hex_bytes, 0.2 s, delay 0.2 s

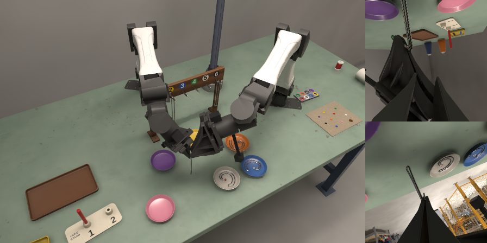R 16 684 499, 61 71 -35, 72 -31 62, 1. L 34 627 469, -91 38 -13, 0 -33 -95, 28. Camera 789, 0 73 69, 100 0 0

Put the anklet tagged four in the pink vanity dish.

7EA7147198A67917D6FFF8377096D48EB7A874EA17
